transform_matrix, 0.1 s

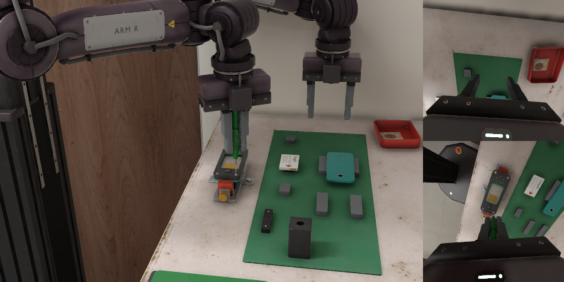R 317 -26 99, 0 0 -100, 89 45 0, 13. L 470 216 65, 0 0 -100, 100 1 0, 62. Base. Camera 465 -847 496, -20 88 -42, 98 21 -4
right matrix: -0.447 0.895 0.003 0.317 0.895 0.447 0.003 -0.026 0.001 0.004 -1.000 0.099; gripper: 0.013
left matrix: -0.008 1.000 0.000 0.470 1.000 0.008 -0.005 0.216 -0.005 0.000 -1.000 0.065; gripper: 0.062
base: 0.000 0.000 0.000

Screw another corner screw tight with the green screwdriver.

right matrix: 0.052 0.999 0.002 0.316 0.999 -0.052 0.001 -0.027 0.001 0.002 -1.000 0.096; gripper: 0.000
left matrix: -0.008 1.000 0.000 0.470 1.000 0.008 -0.003 0.216 -0.003 0.000 -1.000 0.065
